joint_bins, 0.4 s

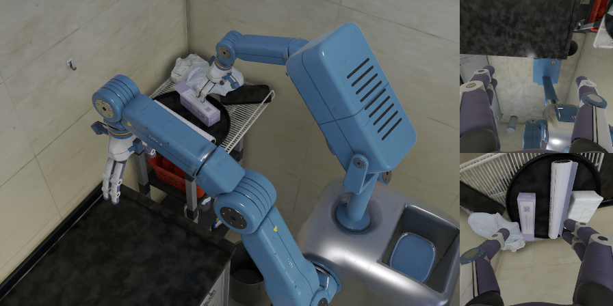R joints 148 11 75 -15 -52 -79, 680 -328 1251, 34 -8 -94, 21 98 -1, 88, tips 0 -53 145, 12 52 147, -12 52 147. L joints 156 0 47 0 -108 90, 550 225 1465, 0 0 -100, 0 -100 0, 126, tips 0 75 145, 12 -74 147, -12 -74 147. Torso joints 833. Camera 24 720 2338, 32 -58 -75, -86 -51 3

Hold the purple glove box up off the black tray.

96 139 126 104 181 153 182 128 128 128 128 128 128 128 128 128 128 128 128 128 128 128 255 128 128 128 128 128 128 128 128 128 128
